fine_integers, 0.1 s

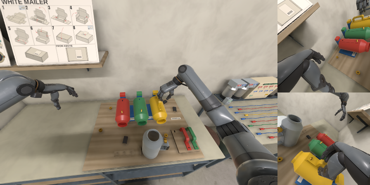R 593 -231 247, 1 1 -100, -2 100 1, 27, tips 17 26 123, 26 69 124, 6 69 125, -13 40 67. L 539 364 337, 0 0 -100, -91 42 0, 87, tips 17 5 123, 28 -98 125, 6 -99 125, -17 -99 121. Base. Head -5 41. Camera 134 -7 723, 75 -6 -66, -9 -100 0
59335,-23096,24750,-245,31315,156,2679,1685,2604,12283,2556,6929,12425,560,6937,12455,-1309,4016,6703,53891,36444,33691,-16824,26472,28,8712,1698,516,12330,2830,-9839,12500,560,-9853,12498,-1725,-9895,12136,0,0,0,-860,7207

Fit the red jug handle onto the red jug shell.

55365,-25823,23242,-255,31358,177,2895,1683,2407,12326,2563,6962,12417,560,6930,12450,-1311,4019,6733,53866,36415,33722,-16819,26462,32,8732,1727,610,12393,2839,-9887,12495,560,-9833,12499,-1701,-9916,12133,-2,0,2,-845,7209
